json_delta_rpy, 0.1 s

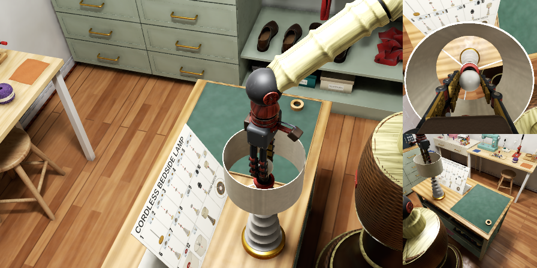R 476 243 397, -1 0 -100, -31 -95 0, 45. Base. Camera 385 994 1383, 21 -63 -75, -97 -21 -9

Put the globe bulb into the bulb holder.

{"arm": {"position": {"x": 0.5, "y": 0.8, "z": -0.4}, "rotation": {"roll": 0.0, "pitch": 0.0, "yaw": -12.5}, "grip": 0.33}}
